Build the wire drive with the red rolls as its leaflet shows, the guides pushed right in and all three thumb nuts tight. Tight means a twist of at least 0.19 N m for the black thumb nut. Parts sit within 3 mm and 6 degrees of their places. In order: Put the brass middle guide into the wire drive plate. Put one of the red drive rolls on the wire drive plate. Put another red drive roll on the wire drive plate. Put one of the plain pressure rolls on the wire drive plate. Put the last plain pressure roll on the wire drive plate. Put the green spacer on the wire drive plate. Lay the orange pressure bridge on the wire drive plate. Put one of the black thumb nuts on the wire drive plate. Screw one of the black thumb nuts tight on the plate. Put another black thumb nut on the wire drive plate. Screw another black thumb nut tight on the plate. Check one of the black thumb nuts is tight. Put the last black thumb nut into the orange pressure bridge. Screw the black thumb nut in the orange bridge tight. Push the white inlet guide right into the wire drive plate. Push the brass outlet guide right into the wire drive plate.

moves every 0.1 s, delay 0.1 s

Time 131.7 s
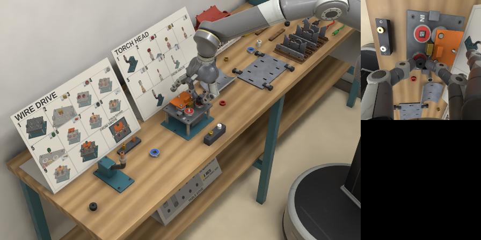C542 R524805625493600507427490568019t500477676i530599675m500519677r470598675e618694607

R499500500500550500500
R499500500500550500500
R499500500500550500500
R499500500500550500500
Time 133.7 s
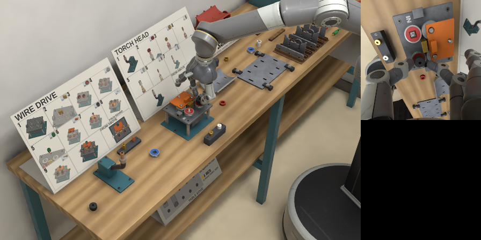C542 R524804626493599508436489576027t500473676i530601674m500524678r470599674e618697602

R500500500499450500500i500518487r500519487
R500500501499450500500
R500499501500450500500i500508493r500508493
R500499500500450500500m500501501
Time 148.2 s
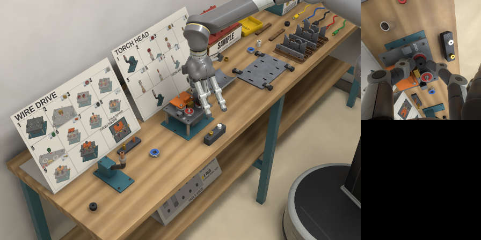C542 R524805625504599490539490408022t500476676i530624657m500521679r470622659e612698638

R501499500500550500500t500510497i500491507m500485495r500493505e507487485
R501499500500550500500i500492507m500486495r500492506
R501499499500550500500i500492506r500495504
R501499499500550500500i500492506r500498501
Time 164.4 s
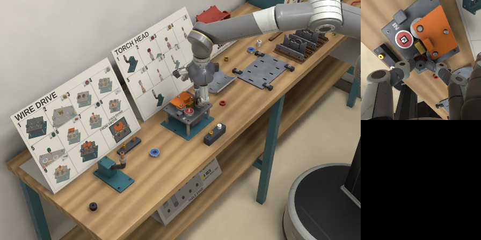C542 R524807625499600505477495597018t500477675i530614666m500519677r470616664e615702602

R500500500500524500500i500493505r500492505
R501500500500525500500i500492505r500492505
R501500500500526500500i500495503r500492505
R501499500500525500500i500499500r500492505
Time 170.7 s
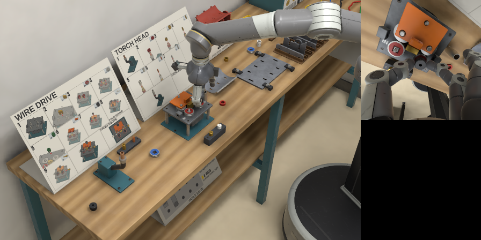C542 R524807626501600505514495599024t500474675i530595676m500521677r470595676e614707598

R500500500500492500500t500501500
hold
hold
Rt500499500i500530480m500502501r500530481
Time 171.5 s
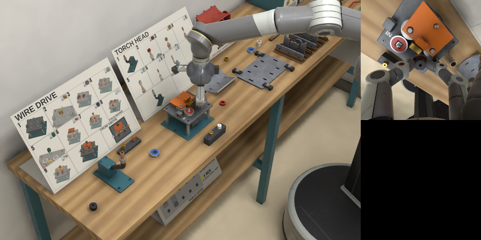C542 R524807626500600505500495600020t500476675i530619662m500519676r470618662e614705600

R501499500500514500500t500519493i500492506m500473488r500492506
R500499500500520500500i500492505r500493504
R500499500500522500500i500492505r500493504
R500499500500523500500m500473488r500495503
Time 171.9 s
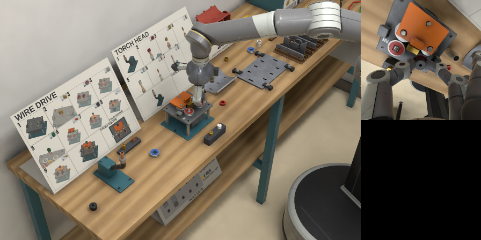C542 R524807625501600505523495597018t500477675i530607670m500519676r470608670e614706599

R501499500500523500500i500494503r500493504
R500499500500523500500
R500500501500523500500i500495503
R499500501500518500500i500495502r500497501
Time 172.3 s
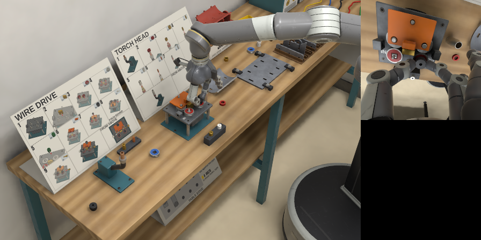C542 R525807625503600504555495584018t500477675i530600674m500519677r470601674e614709597

hold
R499500502500502500500r500498501
Ri500498501r500496501
hold
Rt500509497i500499500m500485495r500499500
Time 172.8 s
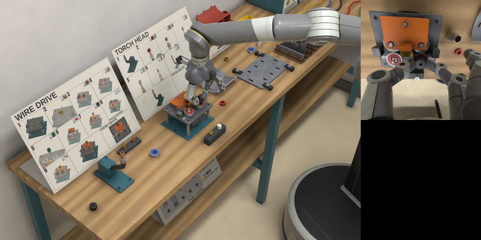C542 R524807625503600503564495577018t500478675i530595676m500519677r470596676e613710596

Rt500499500i500501500m500499500r500503499
Rt500498500i500501499m500501500
Rm500502500
hold
R500500500
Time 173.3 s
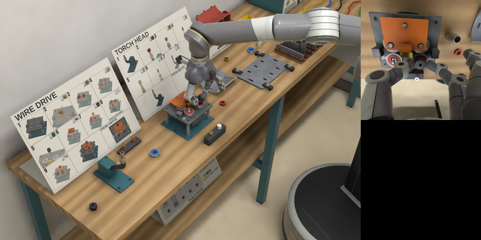C542 R524807626503600503564495577023t500475675i530595675m500522677r470598675e613710596

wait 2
R500500500500481500500
R500500500500461500500
R500499501500455500500
R500499500500458500500
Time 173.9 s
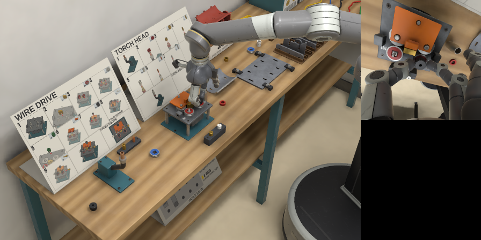C542 R524807626502600504531495595024t500475675i530596675m500522677r470598675e613708598

R501500500500475501500
R501500500500492501500t500501499
hold
hold
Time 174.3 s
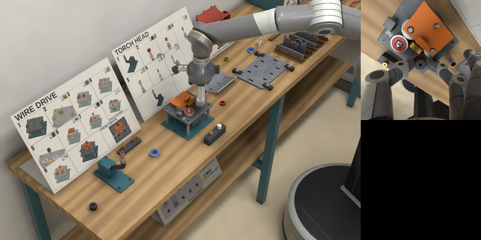C542 R524807625500600505499495600024t500475675i530596675m500522677r470598675e615704600

Rt500498501i500529481m500498501r500527482
Rt500497501m500497501
hold
Rt500499501m500499500
R500500500t500507498i500499501m500488495r500499500
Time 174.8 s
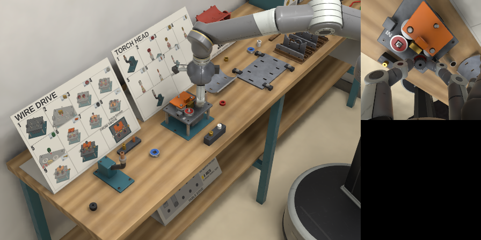C542 R524807626500600505500495600024t500473675i530622659m500521678r470623659e615704600

Rt500516495i500496504m500477490r500495504
Rt500520492i500493506m500470485r500493506
Ri500492506m500472486r500492506
R500499500500502500500t500519493i500492506m500471486r500492506
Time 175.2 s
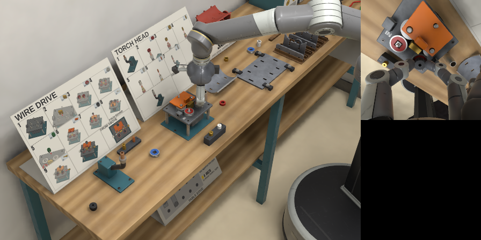C542 R524807626500600505500495600019t500475675i530620661m500518677r470620661e615704600

R500499500500510500500i500492506r500492506
R500499500500518500500i500492505r500492505
R500499500500521500500i500492505r500492505
R500499500500522500500i500492505r500492505e498510493
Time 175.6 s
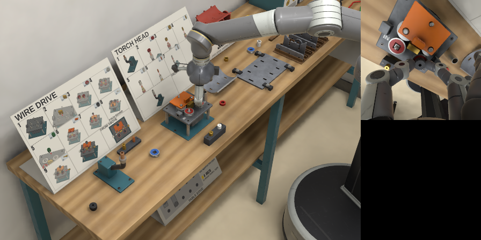C542 R524807626501600505515495599018t500476675i530610668m500518677r470610668e614705599

R500499500500523500500i500492505r500492505
R500500499500523500500i500492504r500493504
R500500500500523500500i500493504r500496502
R501500499500521499500i500494503r500498501
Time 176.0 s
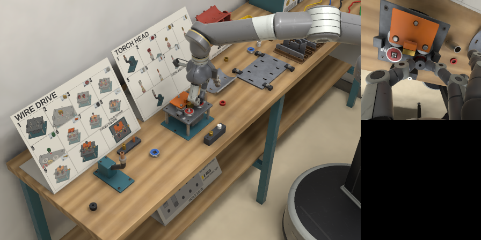C542 R524807626502600504547495588018t500476675i530601673m500518677r470601674e614709597

R502500498500514500500r500498501
hold
hold
hold
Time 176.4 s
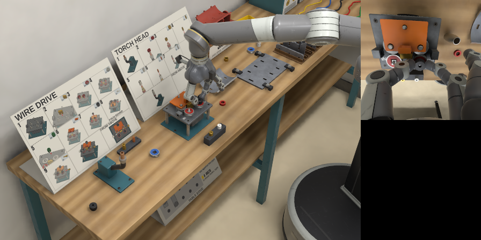C542 R524807626503600504564495576018t500476675i530595676m500518677r470598675e613711596

Rt500509497m500485494
Rt500499500m500499500r500501500
Rt500498500m500501500
Rt500498500m500502500
Rr500499500
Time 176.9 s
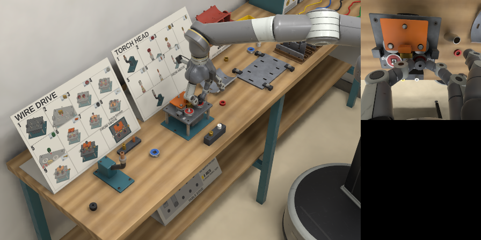C542 R524807626503600504564495576022t500474675i530595676m500520678r470599675e613711596

hold
hold
Rt500502500
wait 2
R500499500500481500500m500499499
R500500500500461500500
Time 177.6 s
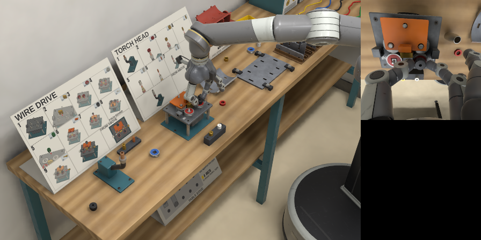C542 R524807626503600504564495577023t500475675i530595676m500521677r470598675e613711596

R500499500500457500500
R500500500500462500500t500502499m500498499
R500500500500477500500
R500499500500492500500m500498500
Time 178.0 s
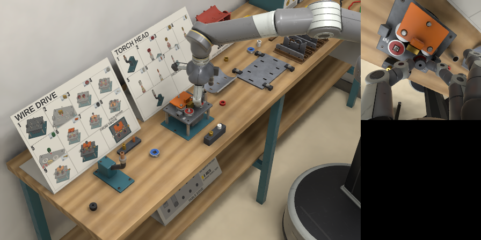C542 R524807625500600505510495599023t500475675i530595676m500521677r470598675e614705599

hold
hold
Rt500501500i500529481m500497499r500526482
Rt500508498i500524485m500486495r500521486
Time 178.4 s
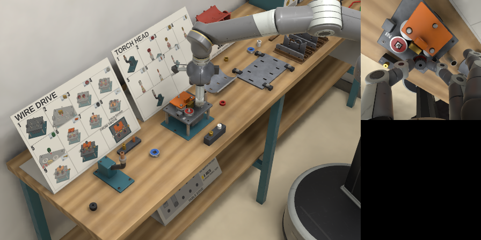C542 R524807625500600505503495600022t500475675i530596676m500521677r470598675e614705600

R500500500500502500500t500510497i500510494m500484494r500508495
R500500500500508500500t500507498i500492505m500489496r500492505
R500500500500514500500t500509498i500492505m500487496r500492505
R500500500500515500500t500511496i500492505m500484494r500492505
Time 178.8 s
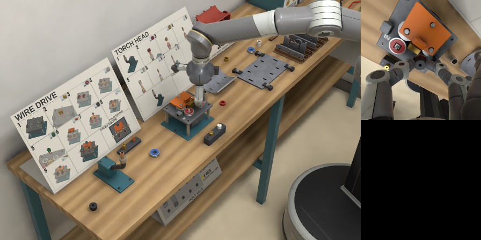C542 R524807626500600505512495599020t500476675i530610668m500519677r470610668e614705599

R500500500500513500500i500492505r500492505
R501500500500508500500t500512496i500492505m500482493r500492504
Rt500514495i500492504m500479491r500492504
R500500500500501500500t500516494i500493503m500476490r500493504
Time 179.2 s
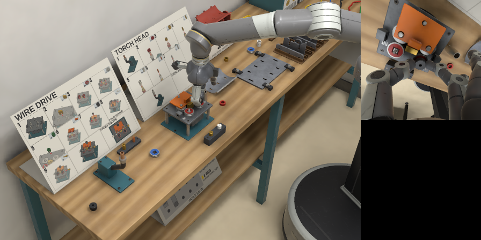C542 R524807626501600505527495596019t500477675i530602673m500519677r470601673e614707598

Rt500518493i500494503m500473488r500495503
R501500500500502500500t500519493m500472487
R501500500500507500500r500498501
R500500500500512500500
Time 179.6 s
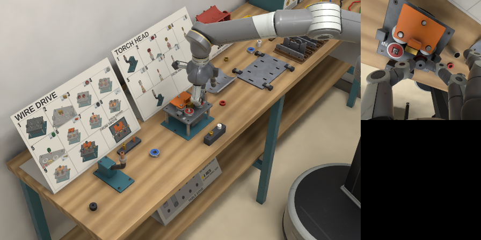C542 R524807625501600505529495596018t500477675i530595676m500519677r470596676e614707598

R500500501500509500500
hold
hold
hold
R501500500500508500500
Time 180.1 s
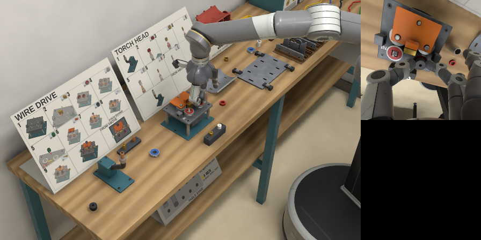C542 R524807626502600504538495592019t500477675i530595677m500519677r470595676e614708598

R501500500500514500500
R500500500500510500500
R500500500500504500500
hold
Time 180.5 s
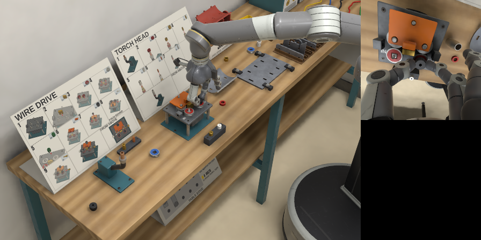C542 R524807625502600504549496587019t500477675i530595677m500519677r470595676e614709597

hold
R500500501500510500500
R499500501500518500500
R499500501500513500500
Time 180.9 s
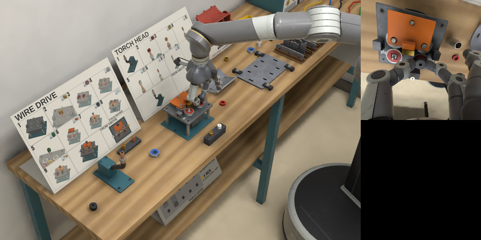C542 R524807625502600504554496584018t500477675i530595677m500519677r470595676e614709597

R499500501500505500500
hold
hold
Rt500510497m500485495
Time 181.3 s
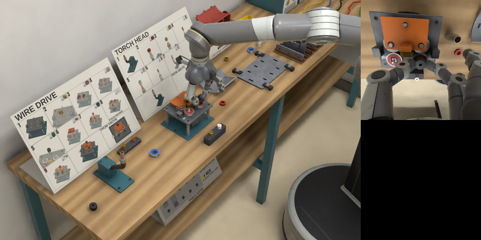C542 R524807625503600503564496577020t500476675i530595677m500519677r470595676e613710596

Rt500499500m500499500
Rt500498500m500501500
Rt500498500m500502500
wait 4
R500498500t500496500i500510495m500505500r500510495
R501494501t500494500i500517491m500506501r500517491
R503485503500499500500i500519489m500506501r500517490
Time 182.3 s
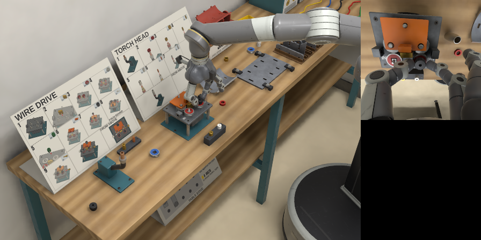C542 R524807626503600503564496577025t500474675i530596676m500522677r470597676e613710596

R507478507500497500500t500498500i500516489r500516489
R519480521500493500500i500513490m500502500r500513490
R532486534500489500500i500510492r500511491e515470502
R539491541500486499500i500507494
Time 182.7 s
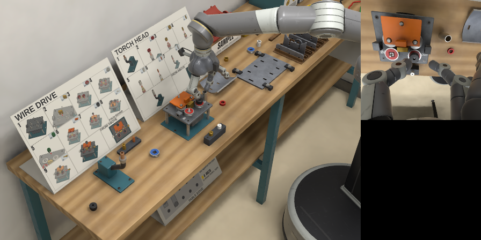C542 R528799630502600504560496580035t500469675i530617663m500528678r470617663e617703597

R540494543501485499500r500504497
R540496544501485499500
R541496545500486499500
R541496545500486499500
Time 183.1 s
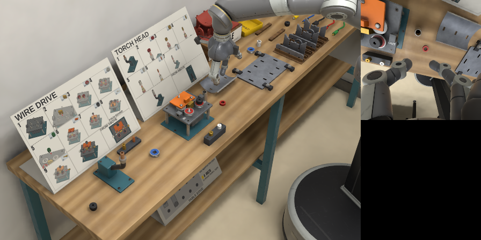C542 R545796649501600504540495592035t500469675i530624657m500528678r470625657e624689602

R541496544501485500500
R540496543501485500500
R541495543500485499500
R541495544500485499500
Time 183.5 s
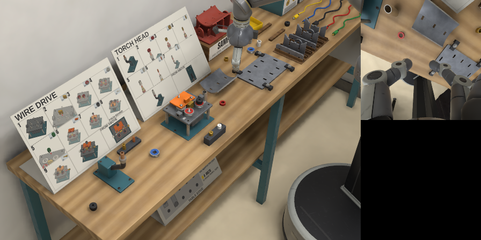C542 R563794669500600505518496598035t500469675i530624657m500528678r470625657e631677612

R540496544501486499500
R540497544501486499500
R539497544500485499500
R537498547500485500500
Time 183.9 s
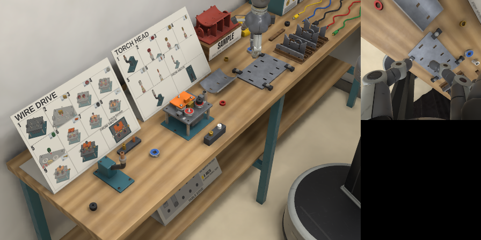C542 R581793688500600505495495600035t500469675i530624657m500528678r470625657e637669625

R533500549500486500500
R530503551501486499500
R527505552501485500500
R526506554500485500500
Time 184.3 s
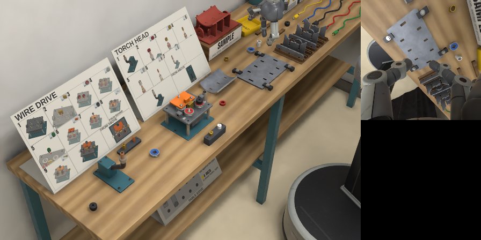C542 R596793710499600504472495596035t500469675i530624657m500528678r470625657e640666640

R525507555500485500500
R524508554501485500500
R523507554501486500500
R523506554500486501500
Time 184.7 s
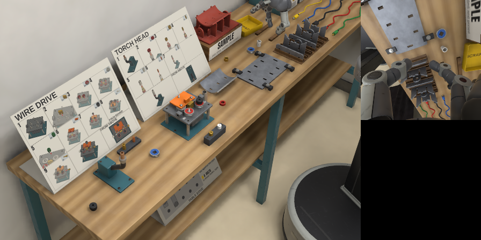C542 R607796735498600504450496586035t500469675i530624657m500528678r470625657e640670657

R524507554500485501500
R525507554501485500500
R524507554501486500500
R524507554501486501500
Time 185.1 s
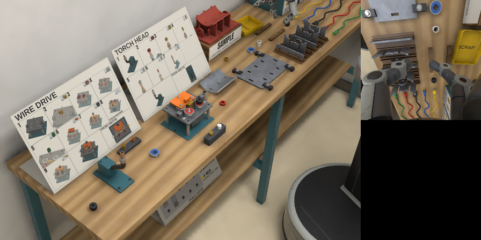C542 R617799759497600503431496573035t500469675i530624657m500528678r470625657e642678676

R524508555501485501500
R524509554501485501500
R523512552501486501500
R520522545501488500500
